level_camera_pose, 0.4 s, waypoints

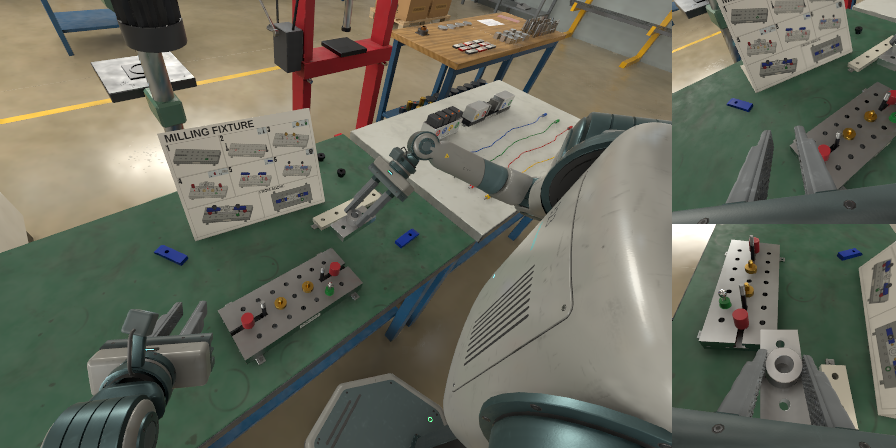R 117 625 586, -61 70 -38, -53 0 85, 43. L -197 517 236, -10 62 78, 99 0 12, 28. Camera 1603, 8 75 66, 99 -10 0
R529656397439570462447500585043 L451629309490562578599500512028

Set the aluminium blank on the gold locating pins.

R506642364437570465451500587033 L451629309491562578599500512028
